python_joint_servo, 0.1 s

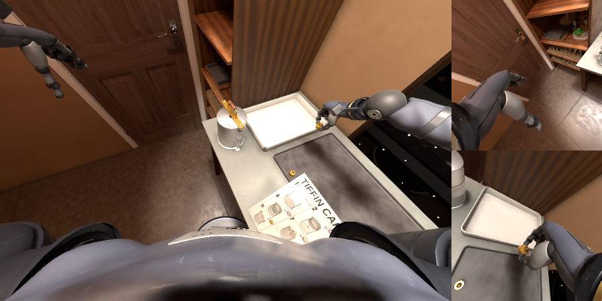R joints 86 81 -99 112 62 -46 38, 509 -380 1018, 0 0 -100, 100 9 0, 11, tips 15 27 124, 16 63 125, 7 45 63, -10 43 56, -22 41 51. L joints 62 78 -30 112 78 -91 28, 480 401 1242, 0 0 -100, -100 0 0, 96, tips 15 12 123, 21 -106 124, 4 -106 125, -13 -107 122, -28 -104 102. Torso joints 789. Base. Camera 117 0 1484, 51 0 -86, 0 -100 0
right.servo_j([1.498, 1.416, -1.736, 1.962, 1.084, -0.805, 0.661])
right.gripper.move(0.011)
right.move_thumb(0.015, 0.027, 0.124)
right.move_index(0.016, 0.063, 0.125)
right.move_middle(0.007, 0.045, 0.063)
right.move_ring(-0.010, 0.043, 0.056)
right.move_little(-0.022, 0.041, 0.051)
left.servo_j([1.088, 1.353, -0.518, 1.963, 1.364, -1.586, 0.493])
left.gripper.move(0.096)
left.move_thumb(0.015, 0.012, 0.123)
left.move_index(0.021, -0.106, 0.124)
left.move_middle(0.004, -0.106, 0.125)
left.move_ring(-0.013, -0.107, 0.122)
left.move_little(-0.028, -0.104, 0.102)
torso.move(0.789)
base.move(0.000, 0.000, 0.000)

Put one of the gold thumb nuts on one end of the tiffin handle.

right.servo_j([1.555, 1.365, -1.779, 1.924, 1.219, -0.763, 0.455])
right.gripper.move(0.000)
right.move_thumb(0.016, 0.038, 0.122)
right.move_index(0.017, 0.052, 0.122)
right.move_little(-0.021, 0.041, 0.051)
left.servo_j([1.081, 1.357, -0.518, 1.966, 1.364, -1.578, 0.494])
torso.move(0.791)
